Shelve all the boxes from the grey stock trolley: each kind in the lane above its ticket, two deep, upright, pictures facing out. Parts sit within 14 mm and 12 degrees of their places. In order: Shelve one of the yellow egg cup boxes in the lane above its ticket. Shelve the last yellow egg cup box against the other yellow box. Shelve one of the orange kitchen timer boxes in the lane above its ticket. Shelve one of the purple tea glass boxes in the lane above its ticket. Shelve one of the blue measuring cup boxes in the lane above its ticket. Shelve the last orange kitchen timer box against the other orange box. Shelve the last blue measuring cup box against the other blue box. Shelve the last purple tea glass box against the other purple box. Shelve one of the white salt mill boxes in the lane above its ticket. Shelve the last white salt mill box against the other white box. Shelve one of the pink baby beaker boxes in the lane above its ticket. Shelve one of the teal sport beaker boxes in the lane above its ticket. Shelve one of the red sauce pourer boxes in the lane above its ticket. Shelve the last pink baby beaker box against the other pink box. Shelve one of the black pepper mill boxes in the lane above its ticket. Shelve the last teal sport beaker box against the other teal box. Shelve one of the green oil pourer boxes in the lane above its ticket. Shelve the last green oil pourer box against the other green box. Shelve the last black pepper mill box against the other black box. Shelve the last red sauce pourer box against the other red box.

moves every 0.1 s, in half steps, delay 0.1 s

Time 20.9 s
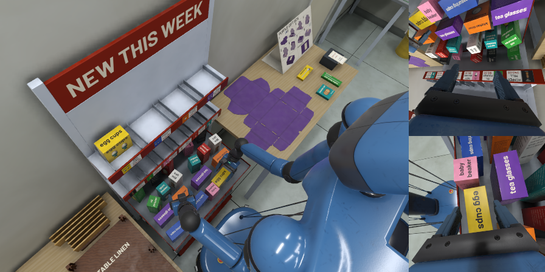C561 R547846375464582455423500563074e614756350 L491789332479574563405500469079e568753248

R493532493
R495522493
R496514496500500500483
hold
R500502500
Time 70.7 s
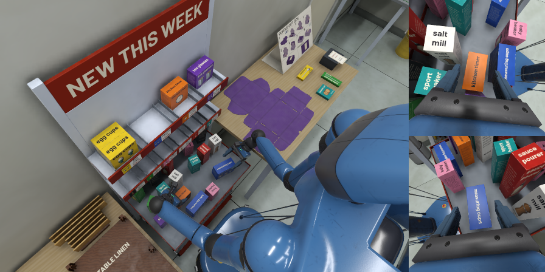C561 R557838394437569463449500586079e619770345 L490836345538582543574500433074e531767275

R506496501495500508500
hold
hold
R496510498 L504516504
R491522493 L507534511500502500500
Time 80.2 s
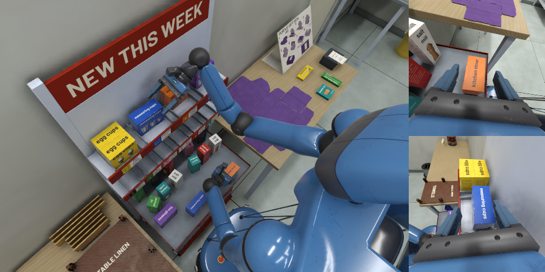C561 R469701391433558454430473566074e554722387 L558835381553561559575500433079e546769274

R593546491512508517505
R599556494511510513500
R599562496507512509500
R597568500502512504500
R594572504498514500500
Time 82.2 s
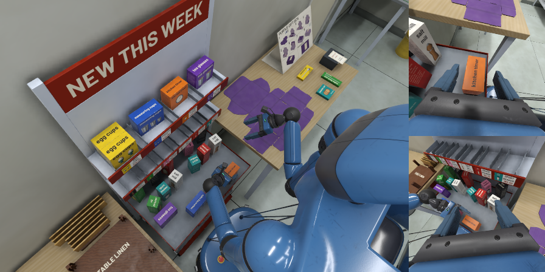C561 R571774410423564501508509599079e621770338 L558835381553561559575500433079e546769274

R535524512492516499500
R517512506
R504504502498502498500
hold
R500500500
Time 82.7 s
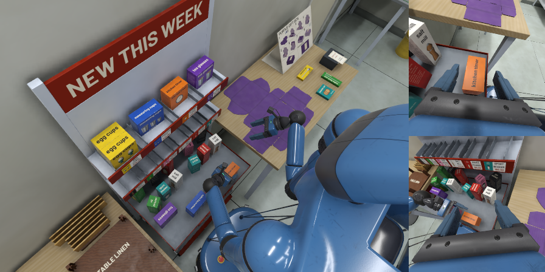C561 R577779412424565504518515597079e620770335 L558835381553561559575500433079e546769274

hold
L504510504500498500500
L507522509
L512534515500498500500
L514542520
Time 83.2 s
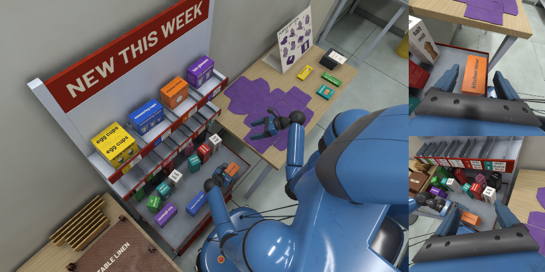C561 R578779412424565504518514597079e620770335 L560839382552561560575500434079e545769276

L514540518
L512534515
L511528511
L509522509
L506514505
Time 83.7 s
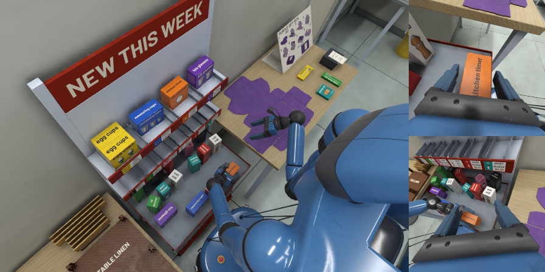C561 R577779412424565504518514597079e620770335 L563849386552561560576500434079e544767286

L502508504500500500478
hold
L500502500
hold
hold
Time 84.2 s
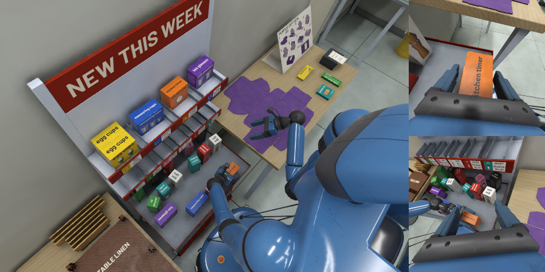C561 R577779412424565504518515597079e620770335 L564851387552561560576500434079e544766290

hold
hold
hold
hold
hold
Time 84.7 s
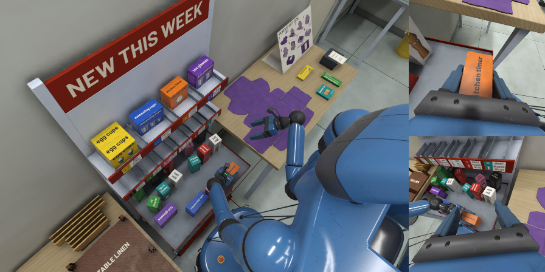C561 R577779412424565504518514597079e620770335 L564851387552561560575500434060e544766290

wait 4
L500498500
L502488500
L500474502
L492450503
L479422504
L467402507502500502500
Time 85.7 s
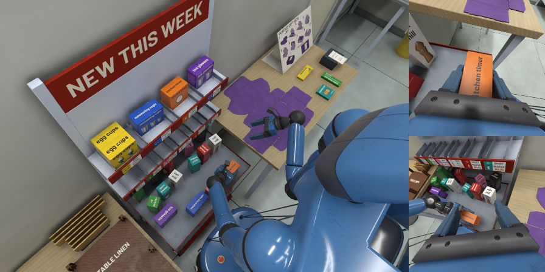C561 R577779412424565504518515597079e620770335 L562842388552561560575500434060e545767285

L461392512504500504500
L458388514504500504500
L458386514504500502500
L460386514504500502500
L463384512504502502500
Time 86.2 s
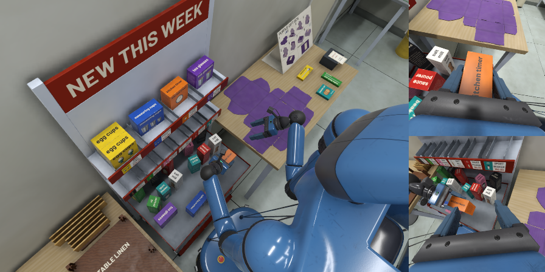C561 R577779412424565504518515597079e620770335 L551812391549562561576504435060e544769278

L465382512504502502500
L467382513504500504500
L471382511506500505500
R498500498 L471382511
R487504487498496500500 L471382511504502502500
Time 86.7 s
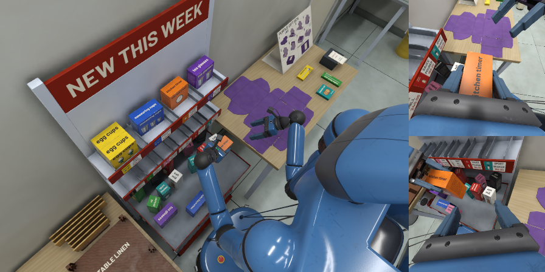C561 R577779412424565504518515597079e620770335 L542780393547562563575509435060e541767283

R475510471496490500500 L471380509506502505500
R453526449494482495500 L473380509506500505500
R435542431497474494500 L473382509504500504500
R430552422499472490500 L471382509504502504500
R430558418501470486500 L471382509506502505500
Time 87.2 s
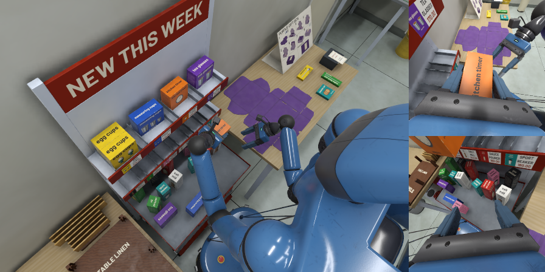C561 R565787399427568490503517598079e622769330 L534747396545561565575514435060e533761298

R434564417506468484500 L469382509506500505500
R436566417510466483500 L463384510506500505500
R438566415516464484500 L452390513505500507500
R440566417520462486500 L444398518505500507500
R440568419521460488500 L433418521506500505500
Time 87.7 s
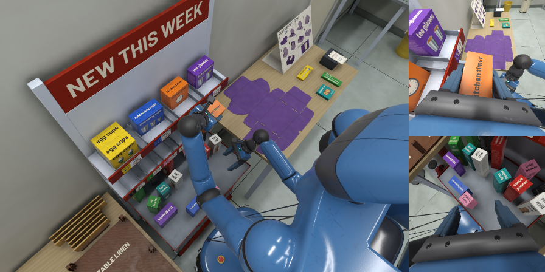C561 R547805376445580477474510596079e631768329 L523716399542561568573522435060e521747316

R436568423523460490500 L429440521506502505500
R429566426523460492500 L442466516
R425564430523462494500 L463482510
R424564434521464494500 L483492504
R428562434515468491500
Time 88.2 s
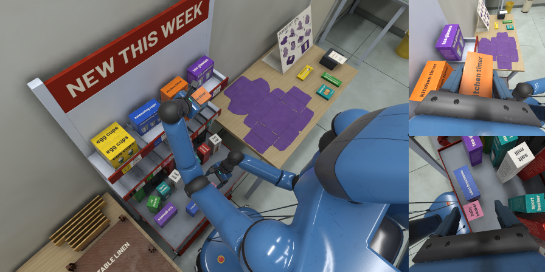C561 R528824356461589477441494580079e628770340 L508704404541560569572525435060e509734324

R439558431507472489500
R452552435501476486500
R467538450499484488500
R479522470497490492500
R491510485498496496500
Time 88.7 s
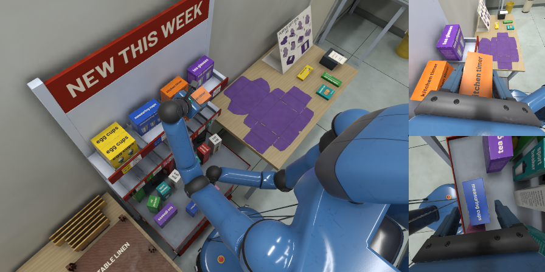C561 R515838340477594475424499565079e608769345 L508704403541560569572525435060e509734324

hold
hold
hold
hold
hold
R498500500
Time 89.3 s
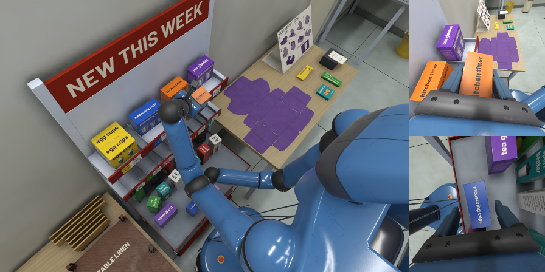C561 R515838339478594474424500564079e606769345 L508704404541560569572525435060e509734324

R498500500
hold
R500500500
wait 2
R498516498 L489500507
R496534496 L478504518
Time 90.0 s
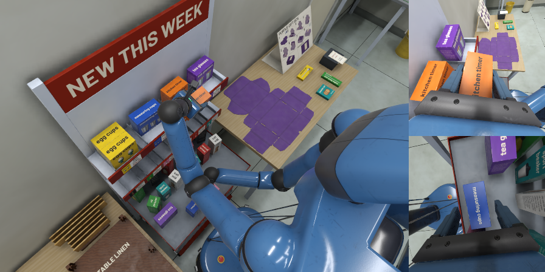C561 R514839339478594474424500564079e605769345 L508704404541560569572525435060e509734324

R495544493 L469506527
R493548493 L462506532
R495544493 L463506530
R497534494 L469506525
R498522496 L484512514
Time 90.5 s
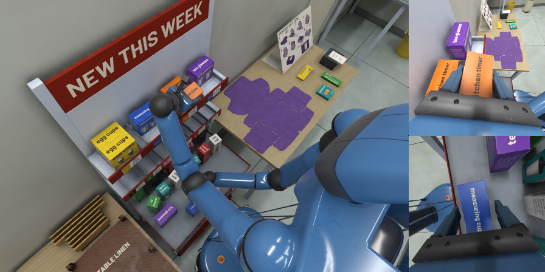C561 R513850337478594474424500564079e600768345 L500706411541560569572525435060e506729325

R500514498500500500478 L496518504
R498506498 L500520500
L502516498
R500500500 L502510498
L502506498500500500507
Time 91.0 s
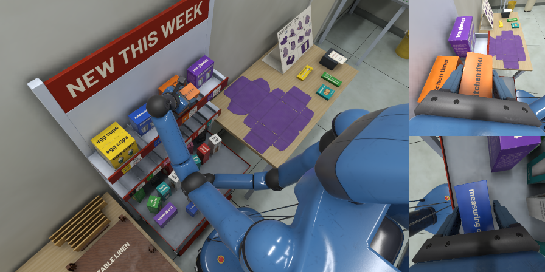C561 R512854337478594474423500564065e598767345 L497711413541560569572525435060e506731324

hold
hold
L502502500
R500498500
R500486500
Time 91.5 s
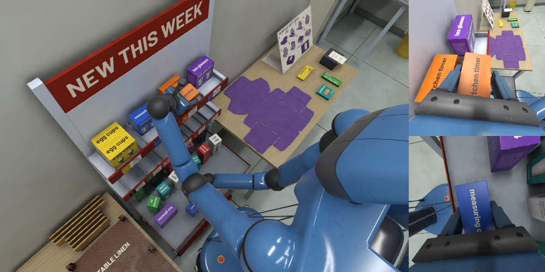C561 R512854337478594474423500564060e598767345 L498712413541560569572525436067e506731324

R500474498
R493470487
R485472472
R473484451500502500500
R461498434 L498498498
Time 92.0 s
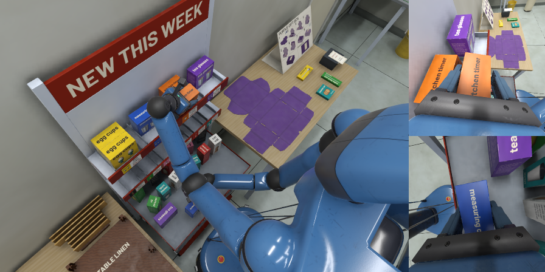C561 R511848334478594474424500564060e599768344 L498712413541560569572525435067e507731324

R457500427500502500500 L497488492
R459498431500504500500 L495476485
R471496449 L494462477
R483494468 L491450469
L491448467504498502500
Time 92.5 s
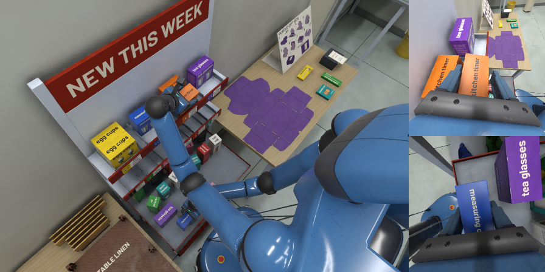C561 R500848316478594475425500566060e588764339 L497707410541560569572525435067e505730324

R500496496 L494458465509498507500
R502498500 L494482463516500522500
L492510459520504536500
L489536455525510555500
L481552448525514571512
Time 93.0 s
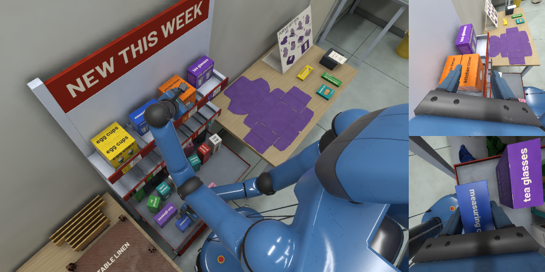C561 R499848315477594475425500566060e586763339 L494700400532557576566544439067e503733320

L476566441518516578500
L473576435512516582500
L471584431502518581500
L467588428492518578500
L465592426482520575500
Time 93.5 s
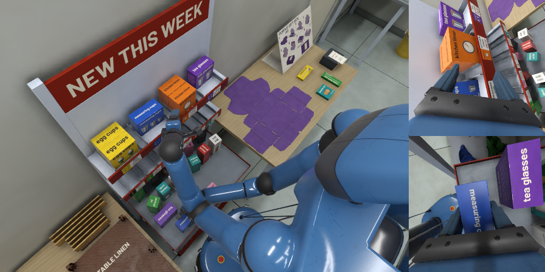C561 R499848315477594475425500566060e586764339 L487719383501558582508581442079e514753303

L466592424477520570500
L468590422469522565500
L468590420463522563500
L468588418460524556500
L469584414454528554500
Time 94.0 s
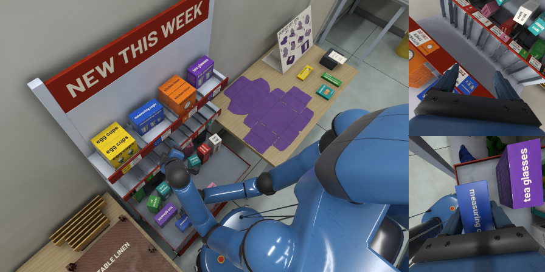C561 R499848315477594475425500566060e586763339 L478745361475568569448551431079e529765283

L469582410449530551500
L469580408445532547500
L472576405441536542500
L474572401438538538500
L476566397436538532500
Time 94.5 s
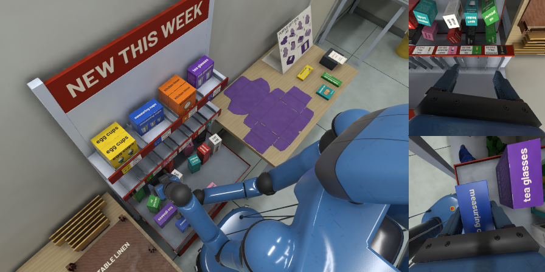C561 R499848315477594475425500566060e586763339 L469767336457580543419486444079e541770269

L479560393433540527500
L483554388431540523500
L490550386432538515500
L497544395439532508500
L503538408451524503500
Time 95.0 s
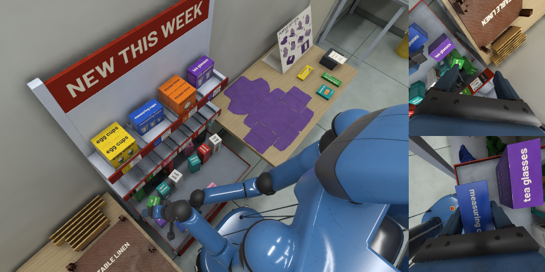C561 R499848315477594475425500566060e586763339 L464784305447584508415447500079e553770259

L509528437470512497500
L510518465488500497500
L506510484496496498500
hold
hold
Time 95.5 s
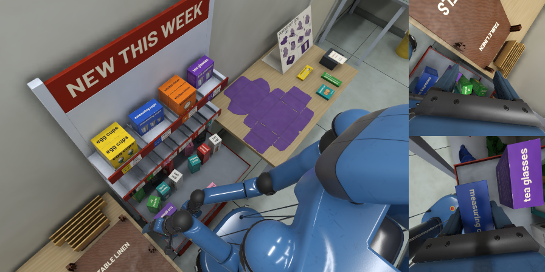C561 R499848315477594475425500566060e586763339 L465791290448585493416450522079e560769255

hold
hold
hold
R500508500
R500520500
R500522500
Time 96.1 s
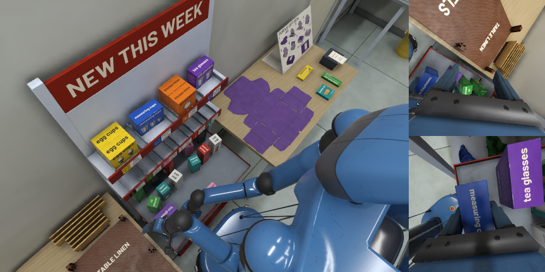C561 R499849315477594475425500566060e586763339 L465791290448585492416451521079e560769256

R500518500
R500512500
R502510500500500500513
hold
R500502500
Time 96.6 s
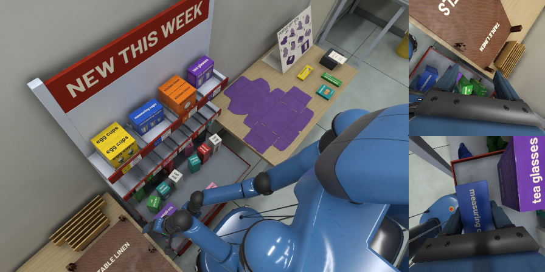C561 R499854315477594475425500566060e583762338 L465791290448585492416451521079e560769256

R500500500
hold
hold
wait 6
R500498500
R502490502
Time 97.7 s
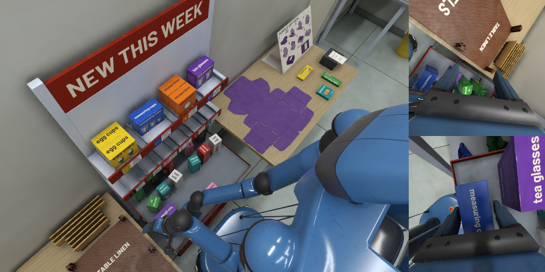C561 R499854315477594475425500566073e583762338 L465791290448585492416451521079e560769256

R504476504
R507458507
R507446509498500502500
R509446509493500505500
R509454509487500513506
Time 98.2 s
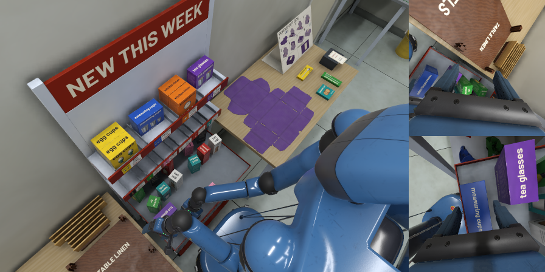C561 R501844316476593473425500566073e589765339 L465791290448585492416451521079e560769256

R511472511473500523500
R513488513461500532500
R514492516458500536500
R512490515462500534500
R511490513473500525500
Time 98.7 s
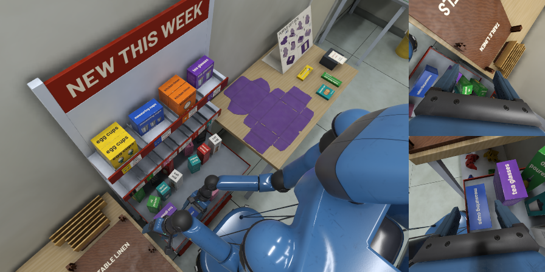C561 R504838320455572448425501566079e605769344 L465791290448585492416451521079e560769256

R507492509484502514500
R504496504493502507500
R502500502498500502500
R500500500
hold
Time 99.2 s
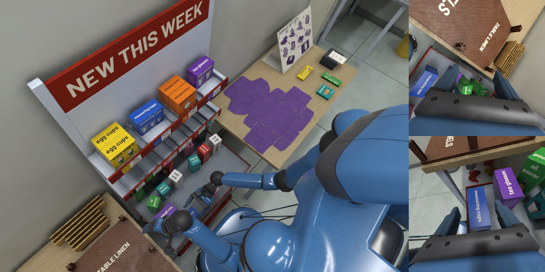C561 R505837322448562441425500567079e609769345 L465791290448585492416451521079e560769256

hold
R496508496
R493520491
R487534487500498500500
R484544482
R484542482
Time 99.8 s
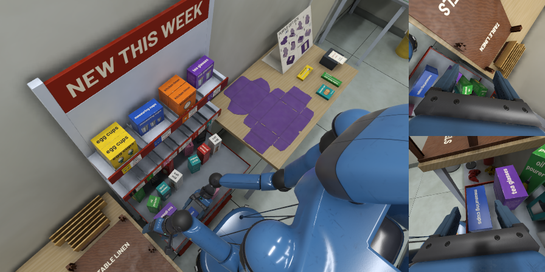C561 R504841320448561441425500566079e605769345 L466791290448585492416451521079e560769256

R488536485
R489528489
R493522491
R495514493
R496508496500500500478
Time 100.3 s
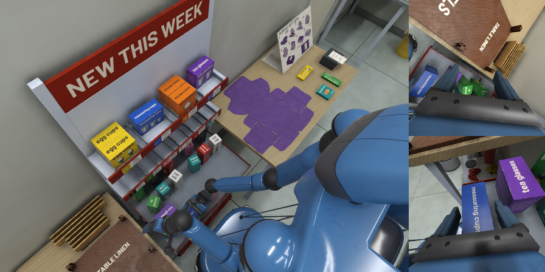C561 R500851316448561441425500566079e594766345 L465791290448585492416451521079e560769256

R498504498
R500502500
hold
hold
hold
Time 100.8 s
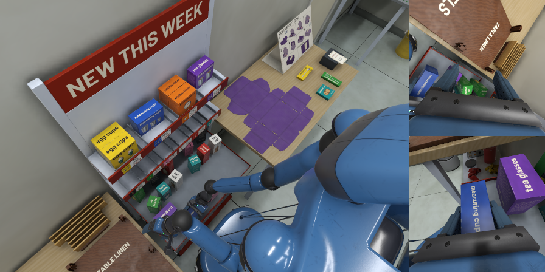C561 R500852315448561441425500566060e592766345 L465791290448585492416451521079e560769256

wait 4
R500498500
R500488500
R498474500
R498450502
R497426506
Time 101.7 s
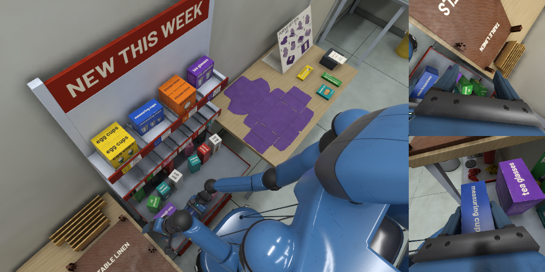C561 R500848315448562441425500566060e595766345 L465791290448585492416451521079e560769256

R493402513502500502500
R488386519502500504500
R483380524502500504500
R481380526502500504500
R481382526502500504500
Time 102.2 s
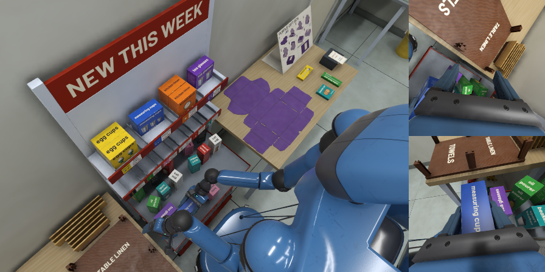C561 R497819320447562442425497566060e606769345 L465791290448585492416451521079e560769256

R481380528502500504500
R483380528502500504500
R483382530504500504500
R483380530503498506500
R483380530
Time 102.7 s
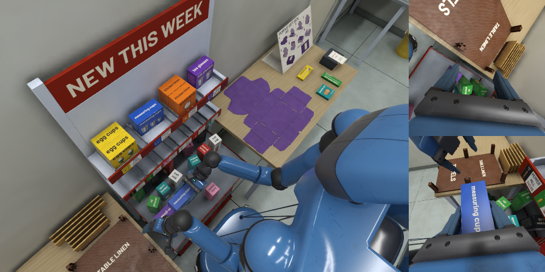C561 R492787329445562444425493566060e603768346 L465791290448585492416451521079e560769256

R485380533502500504500
R484382535504500504500 L500500502
R484382535503500506500 L503510508
R484382535503500506500 L506526517
R486384537504498504500 L515548534496504498500
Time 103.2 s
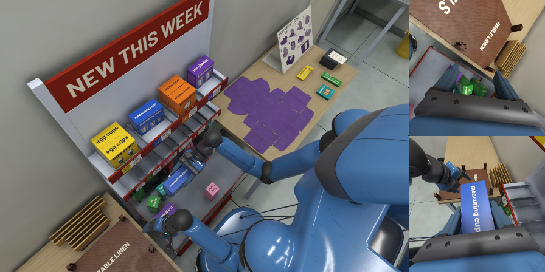C561 R489754338442561446426488566060e588764351 L466793291448585492416451521079e560769255

R486384541504500504500 L521566550493510491500
R485386545503500506500 L528578559486518484500
R483388549505500507500 L536582564478526478500
R480394556505500507500 L539580568473532471500
R475402564505500509500 L539576570471536469500
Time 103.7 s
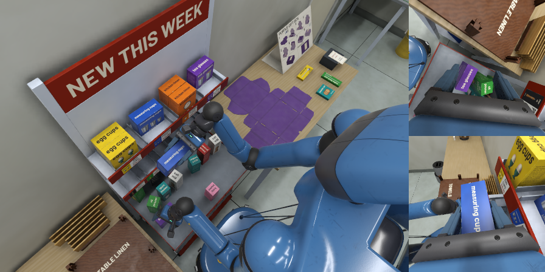C561 R484723350439561449427481565060e568751362 L473813306459590487415467541079e555770256

R471420571505500509500 L535572574473534469500
R471438571505500507500 L528570577477530473500
R476460556 L519562572484522480500
R484480535 L510552561491512487500
R495492514 L506538543497504494500
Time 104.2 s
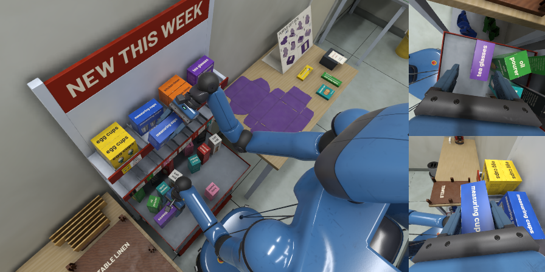C561 R477706368437560451427476564060e557736375 L480832327476594475425498567079e541769274

L506522525
L503508510
hold
hold
hold
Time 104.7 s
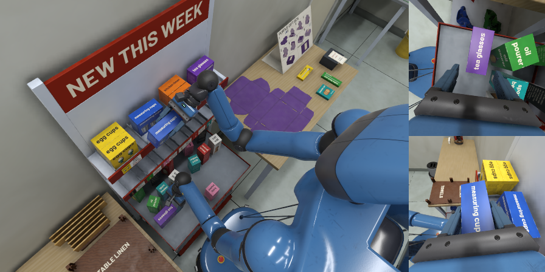C561 R477705369436560451427475564060e556735376 L481837331477594475426500567079e537768280

R489500509 L498516498
R480502518 L496532496500502500500
R469504529 L495540493
R462506534 L495544493
R467506531 L494540495
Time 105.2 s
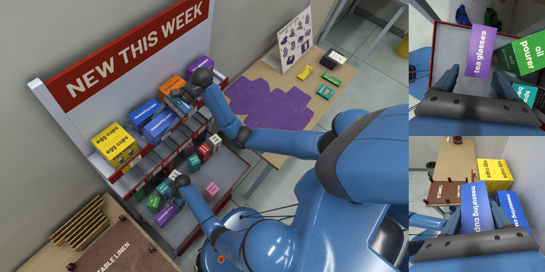C561 R471707373437560451427476564060e555732377 L480844330477594475427500568079e536767281

R473508525 L496530496
R484512516 L498520496
R493520507502502502500 L498514498500500500479
R500520502
R502516498 L500502500
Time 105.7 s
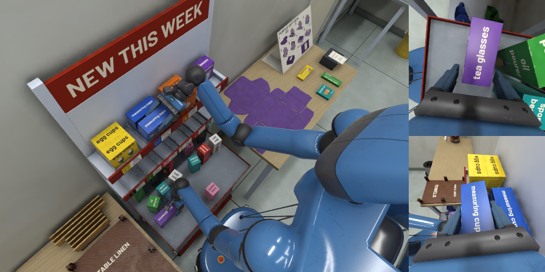C561 R466711378436560452428475565060e554730379 L479851330477594475426501568079e535767283

R502510498
R502506498500500500510
R502502498500500500507
R502500498
hold
